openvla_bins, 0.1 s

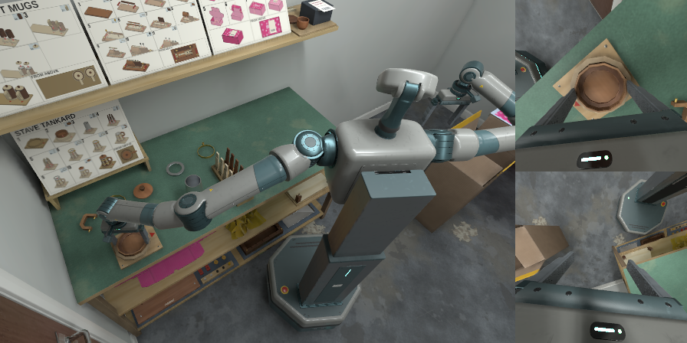R 820 -226 1354, -6 62 78, -99 4 -10, 128. L -533 294 1246, -5 62 78, -100 2 -8, 118. Base. Camera 1226, 6 -62 -78

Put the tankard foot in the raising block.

128 128 128 128 128 128 255 128 128 128 128 128 128 216 128 128 128
